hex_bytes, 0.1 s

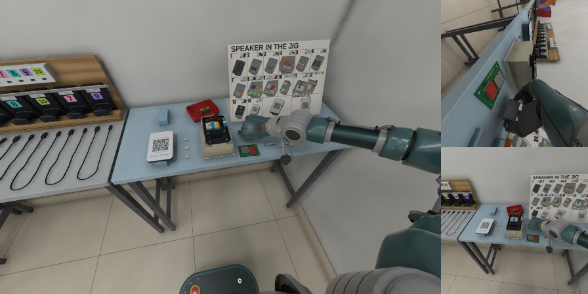R 111 469 471, -2 72 70, -100 -2 0, 27, tips 15 16 124, 15 71 125, 7 45 63, -10 43 56, -22 42 51. Base. Camera 496, 0 77 64, 100 0 0

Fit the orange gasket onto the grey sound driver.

80B8027F87DA7317F7DE8800800800800800800800800800800800800800800800800800800
